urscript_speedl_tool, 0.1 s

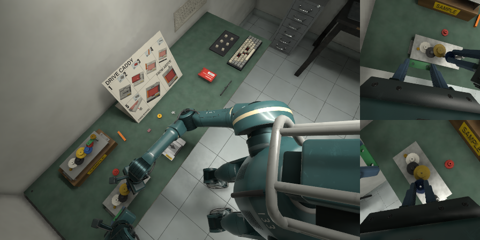R -237 862 63, -38 90 -22, -52 -1 86, 21. L -257 821 -54, -37 89 27, 58 -1 81, 53. Base. Camera 961, -2 91 41, 100 2 0

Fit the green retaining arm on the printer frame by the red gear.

speedl(in_tool([0.008, 0.013, -0.001, -0.06, 0.00, 0.12]), a=5) # right
rq_move(233) # right
speedl(in_tool([0.000, 0.000, 0.000, 0.00, 0.00, 0.00]), a=5) # left
rq_move(158) # left
set_base([0.000, 0.000, 0.00])
